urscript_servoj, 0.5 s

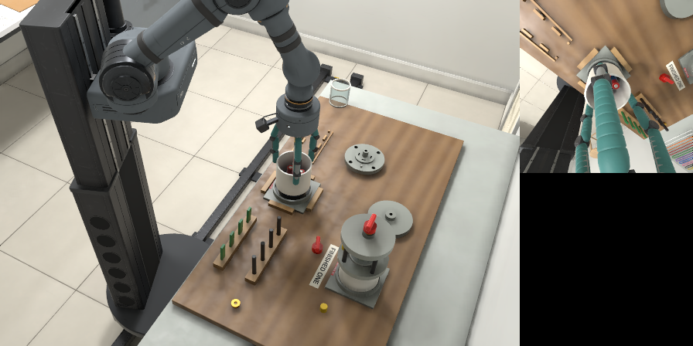R joints 78 -93 45 109 -8 30 -63, 441 -63 119, 0 0 -100, 94 -34 0, 88. Torso joints 905. Base. Camera 482 -1013 1070, -9 69 -72, 99 13 0
servoj([1.3627, -1.6197, 0.7876, 1.9077, -0.1379, 0.5189, -1.0917])
rq_move(80)
set_torso([0.905])
set_base([0.000, 0.000, 0.0000])

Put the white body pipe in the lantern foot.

servoj([1.3655, -1.6217, 0.8092, 1.9061, -0.1292, 0.4930, -1.0885])
rq_move(96)
set_base([0.000, 0.000, -0.0001])
